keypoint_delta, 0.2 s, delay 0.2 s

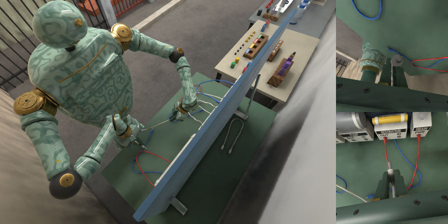R -190 811 275, 44 87 -23, -48 1 -88, 12. L -29 897 480, -56 83 -6, 10 0 -100, 5. Base. Camera 1859, -5 86 51, 100 6 0

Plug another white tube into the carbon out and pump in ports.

R500539501494499489506499511 L500538500499501505500501494 B500500500
